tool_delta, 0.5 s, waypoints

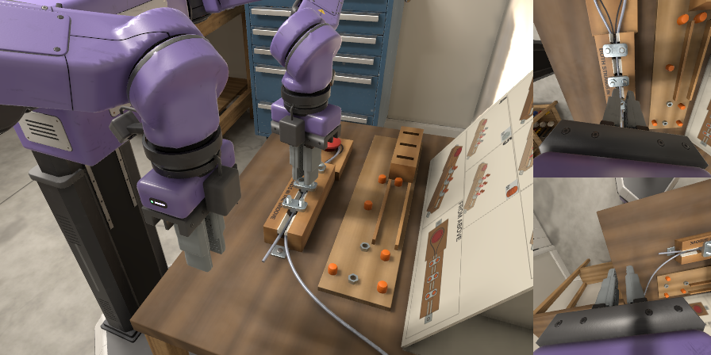R -85 329 307, 0 100 0, 43 0 90, 18. L 43 390 526, 0 100 0, 79 0 -61, 12. Base. Camera 472, -3 60 80, 100 5 0

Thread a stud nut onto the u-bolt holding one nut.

R500500500 L515500504500500500488 B500500499
